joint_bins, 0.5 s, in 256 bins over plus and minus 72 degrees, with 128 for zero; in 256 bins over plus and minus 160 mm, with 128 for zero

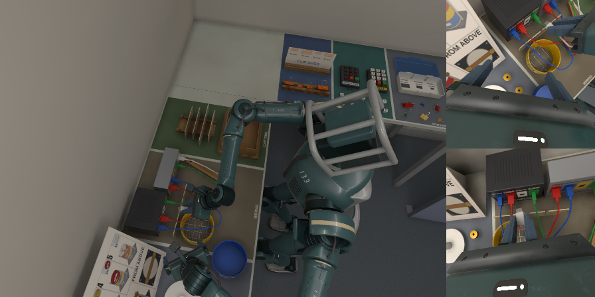R joints 100 -11 -103 81 -119 77 95, 501 151 124, 64 5 -77, 7 -100 0, 16. L joints 105 79 -99 106 -69 62 -30, 474 315 170, 35 -46 -81, -81 -59 -1, 110. Torso joints 304. Base. Camera 354 507 1221, 4 -50 -87, -99 -15 4

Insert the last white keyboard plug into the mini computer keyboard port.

118 121 122 101 125 120 122 0 128 128 128 128 128 128 128 255 128 128 128 128
